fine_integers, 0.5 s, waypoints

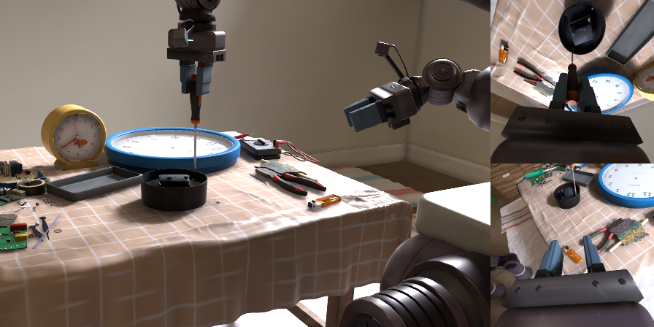R 572 -113 616, 41 81 -42, 89 -45 0, 36. L 723 150 662, -1 0 -100, 80 60 0, 19. Camera -235 610 812, 83 -50 -27, -50 -86 4
57246,-11328,61614,-19209,-11902,-12250,3633,72273,14987,66196,-13997,-28037,19,1946

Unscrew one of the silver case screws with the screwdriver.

57219,-11322,61534,-19214,-11897,-12237,3633,72556,15180,66108,-26380,-16867,73,20
